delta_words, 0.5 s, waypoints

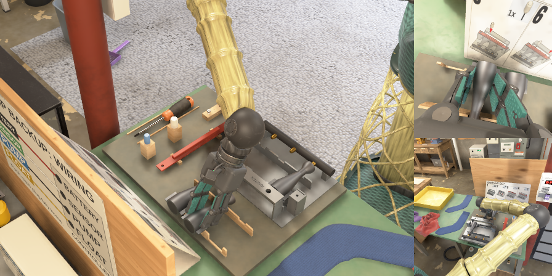R 4 1047 776, -37 87 -32, -65 0 76, 41. Camera 1108, 1 72 70, 100 -1 0

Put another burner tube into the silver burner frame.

R right 10 up 70 away 10 close 13
